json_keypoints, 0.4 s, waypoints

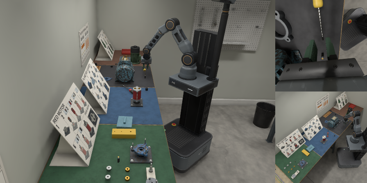R 138 -431 82, -12 -16 -98, -79 61 -1, 26. Base. Camera 1606 998 840, -62 -64 -45, -73 68 4
{"arm": {"points": [152.0, -411.8, 199.5, 156.2, -444.8, 82.0, 119.9, -417.0, 81.8]}, "base": [0.0, 0.0, 0.000]}

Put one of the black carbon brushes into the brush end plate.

{"arm": {"points": [247.7, -286.4, 185.3, 229.6, -360.5, 89.8, 190.7, -336.5, 89.5]}, "base": [0.3, 0.0, 0.000]}
